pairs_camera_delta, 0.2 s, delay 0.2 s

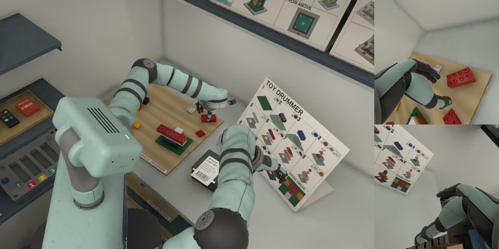R 207 150 981, -1 69 73, 100 -6 7, 81, tips 13 -10 103, 18 89 104, 3 90 105. L 74 -41 1510, -1 69 72, 48 64 -60, 42, tips 13 -12 105, 18 -67 105, 4 -67 105. Base. Camera 1140, 1 -69 -73

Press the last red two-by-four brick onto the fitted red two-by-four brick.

R: position x=+0 y=+0 z=+0 | L: position x=+14 y=-9 z=+22 rotation rx=+0.1 ry=+12.0 rz=+12.5 grip=+1 thumb thumb_x=+0 thumb_y=+0 thumb_z=+0 index index_x=+0 index_y=+0 index_z=+0 middle middle_x=+0 middle_y=+0 middle_z=+0 | base forward=+0 left=+0 turn_left=+0.0
